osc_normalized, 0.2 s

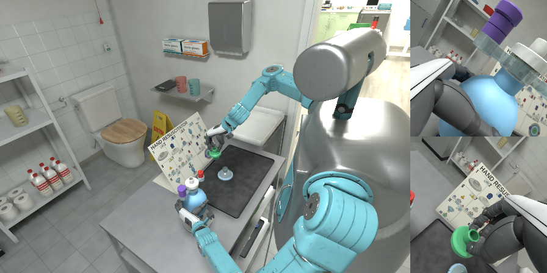R 442 -198 302, -1 0 -100, 99 -16 -1, 6, tips 14 34 123, 25 63 125, 5 47 123. L 483 -5 154, 18 -97 -18, -98 -18 0, 96, tips 16 13 123, 21 -97 125, 5 -101 125. Base. Camera 147 556 936, 34 -75 -57, -93 -37 -7

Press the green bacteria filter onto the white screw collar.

[0.103, 0.231, 0.128, -0.009, 0.005, 0.178, 1.00, 0.000, 0.000, 0.000, -0.005, -0.014, -0.001, 0.000, 0.006, 0.009, 0.000, 0.000, 0.000, 0.000, 0.000, 0.000, -0.72, 0.000, 0.000, 0.000, 0.000, 0.000, 0.000, 0.000, 0.000, 0.000, 0.000, 0.000, 0.000]
